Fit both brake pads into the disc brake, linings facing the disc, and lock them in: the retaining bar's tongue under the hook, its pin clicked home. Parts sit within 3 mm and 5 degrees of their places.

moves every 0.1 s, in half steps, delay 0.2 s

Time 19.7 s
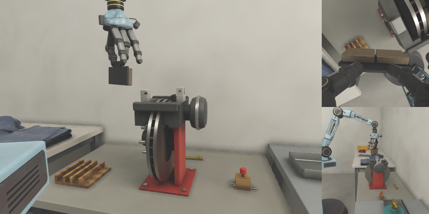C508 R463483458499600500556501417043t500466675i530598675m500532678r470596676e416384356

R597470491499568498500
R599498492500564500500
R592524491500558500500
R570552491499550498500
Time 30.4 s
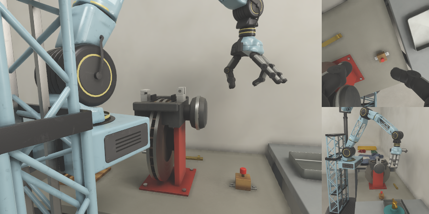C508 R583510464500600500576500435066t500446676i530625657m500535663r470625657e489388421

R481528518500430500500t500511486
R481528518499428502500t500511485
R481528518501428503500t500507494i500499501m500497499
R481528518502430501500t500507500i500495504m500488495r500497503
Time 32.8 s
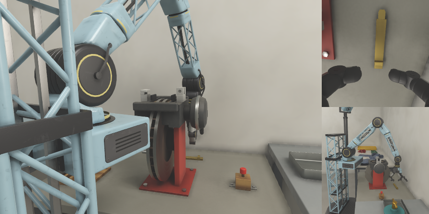C508 R537580500500600499525501597044t500465658i530625657m500533660r470625657e504412449

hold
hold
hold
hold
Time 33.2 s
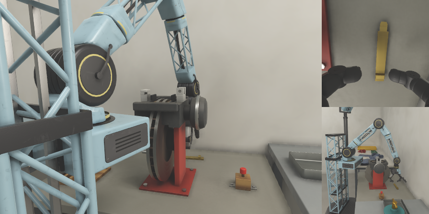C508 R533584500500600500525500597044t500465658i530625657m500533660r470625657e503414453

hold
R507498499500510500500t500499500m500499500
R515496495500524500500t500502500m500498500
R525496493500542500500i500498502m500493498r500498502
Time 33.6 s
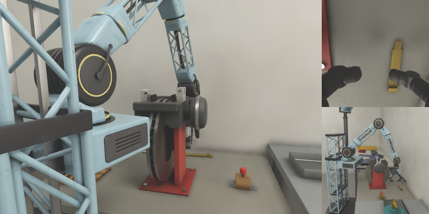C508 R533584500500600500526500597044t500465658i530625657m500533660r470625657e503414453

R530496491500554500500t500499500i500500501m500499500r500500501
R532496492500562500500t500501500
R532496492500566500500t500501500m500502501
R529496493500568500500
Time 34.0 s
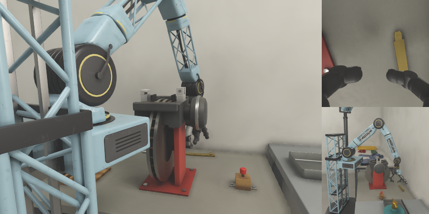C508 R538583499500600500555500584040t500466658i530625657m500529659r470625657e502414454

R526496496500568500500i500501499r500501499
R522496499501570498500
R520496500501570498500
R519496501500568500500i500502498
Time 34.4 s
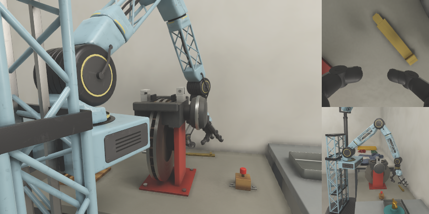C508 R544583498499600500588501548040t500467658i530623658m500530660r470623658e500415456

R516498504500568500500r500502498
R512500507500568500500
R508500506498568499500
R508498508498568499500
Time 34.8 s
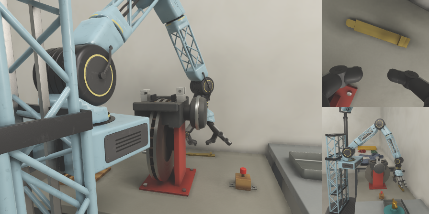C508 R547582498499600500600501499040t500467658i530623659m500530660r470623658e496417460

R505498509501570498500
R504500510501570498500e463516530
R502502512501568498500e463520532
R498502514500568500500
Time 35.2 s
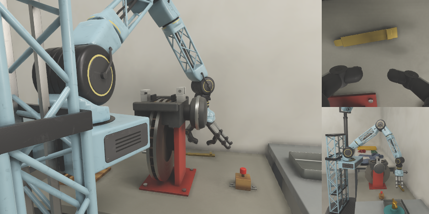C508 R548582500500600500587501451040t500467658i530623659m500530660r470623659e490420465

R496502514500568500500
R496502514500568500500
R496502516501568498500
R491502516501570498500
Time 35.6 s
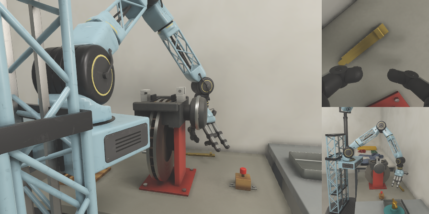C508 R548582503499600500553501415040t500467658i530623659m500530660r470623659e483424472

R491504516500568500500
R491504516500562500500
R492504514500556500500
R491502511500544500500
